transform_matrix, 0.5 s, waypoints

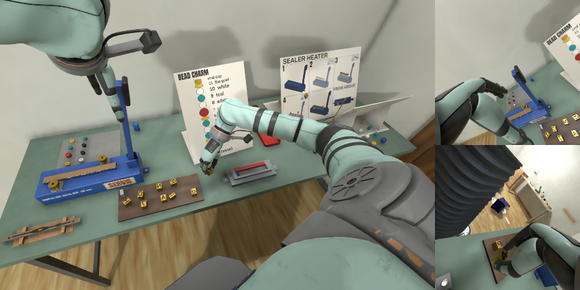R 395 -263 93, -1 6 -100, -19 98 6, 9, tips 13 24 104, 13 53 105, 6 38 53. L 434 -75 426, 0 0 -100, -100 0 0, 81, tips 13 10 103, 18 -89 104, 3 -90 105. Base. Camera 80 -50 661, 52 -40 -76, -59 -81 3
right matrix: -0.981 -0.195 -0.009 0.395 -0.195 0.979 0.062 -0.263 -0.003 0.063 -0.998 0.093; gripper: 0.009; thumb: 0.013 0.024 0.104; index: 0.013 0.053 0.105; middle: 0.006 0.038 0.053
left matrix: 0.000 -1.000 0.001 0.434 -1.000 0.000 0.000 -0.075 0.000 -0.001 -1.000 0.426; gripper: 0.081; thumb: 0.013 0.010 0.103; index: 0.018 -0.089 0.104; middle: 0.003 -0.090 0.105
base: 0.000 0.000 0.000

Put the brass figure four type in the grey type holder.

right matrix: -0.706 -0.701 -0.101 0.354 -0.708 0.701 0.091 -0.377 0.007 0.136 -0.991 0.093; gripper: 0.000; thumb: 0.014 0.032 0.102; index: 0.015 0.046 0.103
left matrix: 0.001 -1.000 0.001 0.435 -1.000 -0.001 0.000 -0.075 0.000 -0.001 -1.000 0.426
base: 0.000 0.000 -0.001
